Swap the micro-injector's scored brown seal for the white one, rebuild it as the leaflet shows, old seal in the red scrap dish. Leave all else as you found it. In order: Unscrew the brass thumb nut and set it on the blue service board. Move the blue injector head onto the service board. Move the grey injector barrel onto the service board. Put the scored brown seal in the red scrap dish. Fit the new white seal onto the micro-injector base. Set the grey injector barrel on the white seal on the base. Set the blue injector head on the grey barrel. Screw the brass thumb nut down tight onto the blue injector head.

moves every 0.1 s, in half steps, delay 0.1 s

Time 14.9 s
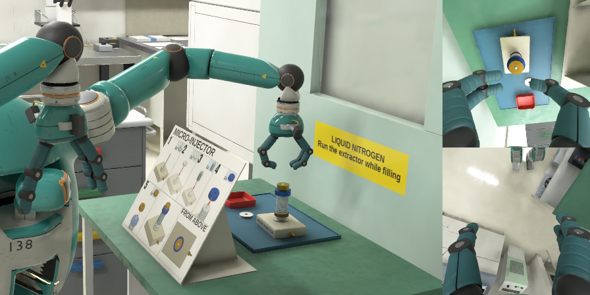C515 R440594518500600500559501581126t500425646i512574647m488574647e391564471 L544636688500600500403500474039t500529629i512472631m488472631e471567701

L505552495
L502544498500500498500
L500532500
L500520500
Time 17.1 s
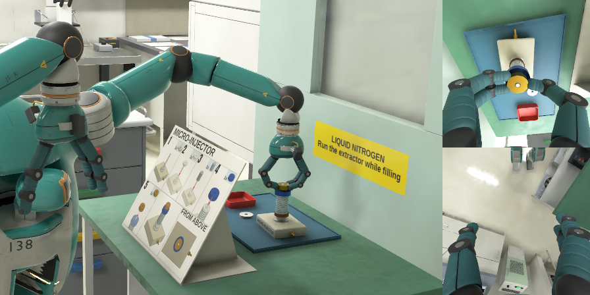C515 R440594518500600500559500581126t500425646i512574647m488574647e391564471 L545645687500600500403500474022t500524630i512484631m488485631e473567700

hold
hold
Lt500491496
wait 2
L500500500500492500500
L500500500500482500500
L500500500500474500500
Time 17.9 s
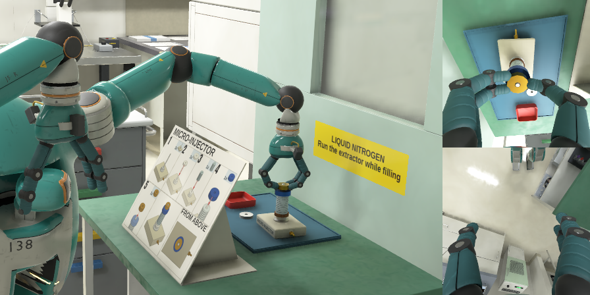C515 R440594518500600500559501581126t500425646i512574647m488574647e391564471 L545645687500600500406500466022t500524630i512484631m488485631e473567700

L500502500500466500500
L500502500500456500500
L500500500500446500500
L500500500500434500500
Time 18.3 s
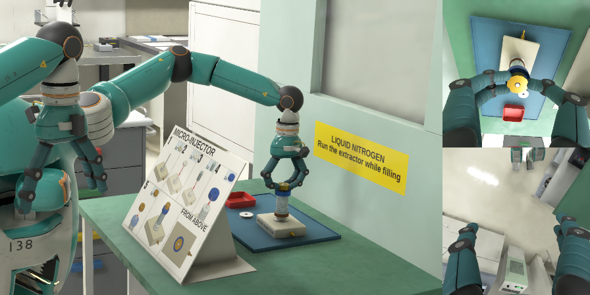C515 R440594518500600500559501581126t500425646i512574647m488574647e391564471 L545645688500600500423500436022t500524630i512484631m488485631e473567699

L500500500500426500500
L500500500500436500500
L500500500500454500500e502506502
L502500498500476500500
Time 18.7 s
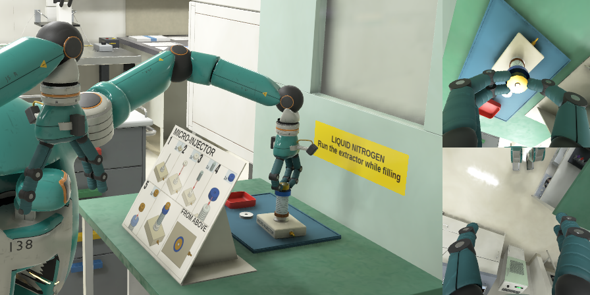C515 R440594518500600500559501581126t500425646i512574647m488574647e391564471 L544645688500600500454500411022t500524630i512484631m488485631e473567700

L502502498500492500500
hold
hold
L500500498500478500500
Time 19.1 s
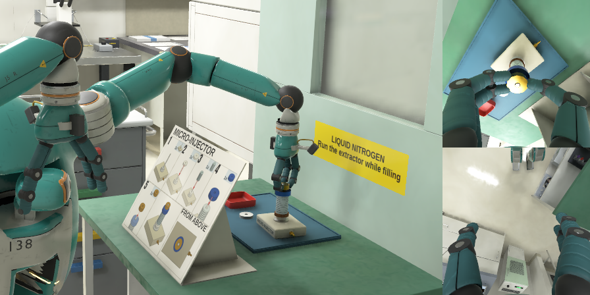C515 R440594518500600500559500581126t500425646i512574647m488574647e390564471 L545645688500600500457500409022t500524630i512484631m488485631e473568700

L500500498500450500500
L500502498500420500500
L500500498502398500500
L500500498502388500500
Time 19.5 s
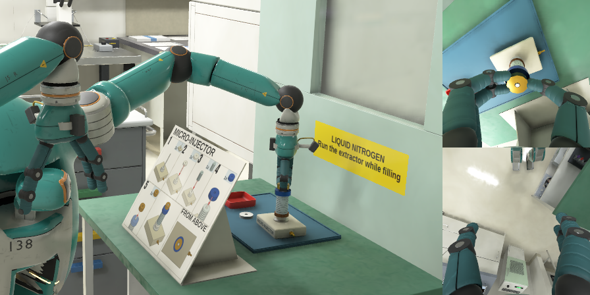C515 R440594518500600500559500581126t500425646i512574647m488574647e391564471 L544645688500600500521500402022t500524630i512484631m488484631e473567700

L502500498500386500500
L503500496500386498500
L503500496500384498500
L503500496500384500500
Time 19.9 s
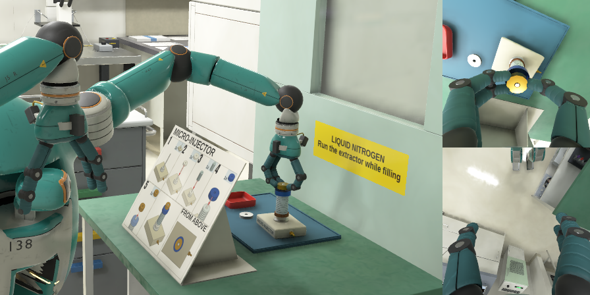C515 R440594518500600500559500581126t500425646i512574647m488574647e390564471 L544645688500600500582500442022t500524629i512484631m488484631e473567700

L503500496500386500500e502506500
L505500497500386500500
L505500497500386498500
L504500499500386498500
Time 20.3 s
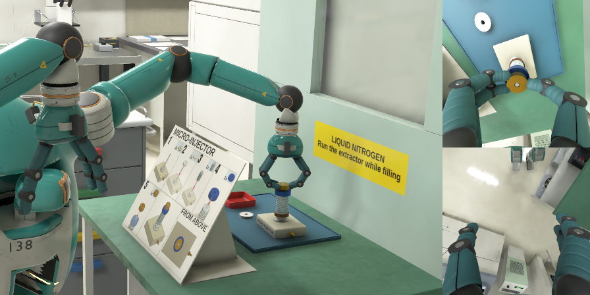C515 R440594518500600500559500581126t500425646i512574647m488574647e391564471 L544645687500600500595500533022t500523629i512484631m488484631e473567700

L504500499500384500500
L506500499500384500500
L506500499502384500500
L506500499502386500500
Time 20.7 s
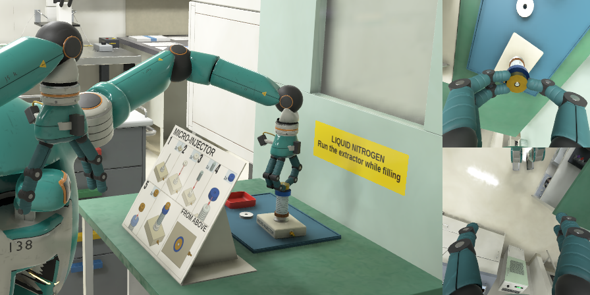C515 R440594518500600500559500581126t500425646i512574647m488574647e391564471 L544645687500600500547500588022t500524629i512484631m488484631e473567699

L506500501500386500500
L504500501500384498500
L504500501502384498500e502506502
L504500501502386500500
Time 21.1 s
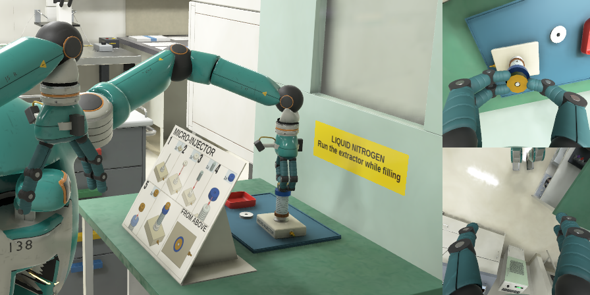C515 R440594518500600500559500581126t500425646i512574647m488574647e391564471 L544645687500600500465500594022t500524630i512484631m488485631e473567699

L504500501500390500500
L504500503500408500500
L502500502500434500500
L502500500500464500500
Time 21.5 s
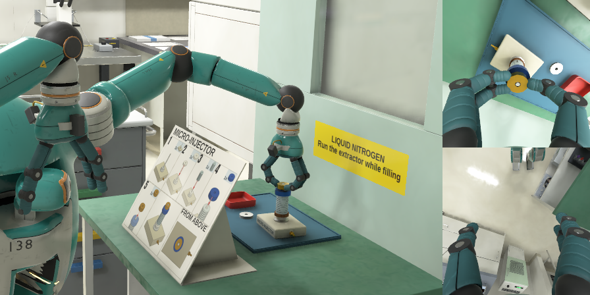C515 R440594518500600500559500581126t500425646i512574647m488574647e391564471 L545644687500600500414500552022t500524630i512484631m488485631e474567699

hold
L502500500500498500500t500492497m500506497
Lt500491496i500508496m500507496
Lt500493497i500506497m500505497
Lt500498499i500502499m500502499
L502500500500504500500t500501500i500499500m500499500
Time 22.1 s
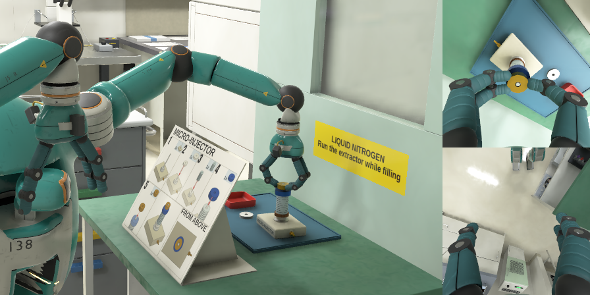C515 R440594518500600500559500581126t500425646i512574647m488574647e391564471 L545644687500600500412500547023t500525630i512484631m488485631e474567699

L500500500500516500500t500502500i500498500m500498500
L500502502500532500500t500503500i500496500m500496500
L500502502500560500500t500504500i500495500m500495500
L500500500500586500500t500504500i500490500m500491500
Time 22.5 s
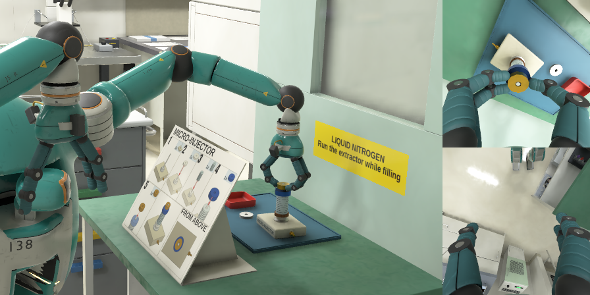C515 R440594518500600500559501581126t500425646i512574647m488574647e391564471 L545645687500600500426500567029t500528630i512481631m488482631e474567699

L498500500500604500500t500500499i500492500
L498500500500612500500t500498500i500495500
L498500500500614500500t500497500i500499500
L500500500500614500500t500498500
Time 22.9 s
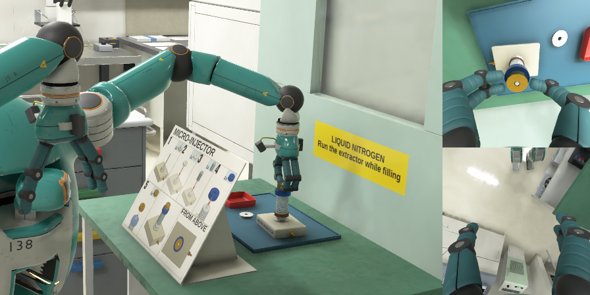C515 R440594518500600500559501581126t500425646i512574647m488574647e391564471 L545645687500600500497500600036t500528630i512474631m488475631e473566699

L500500500500614500500
L500500500500614500500e500504502
L500500500500616502500
L500500500500616502500
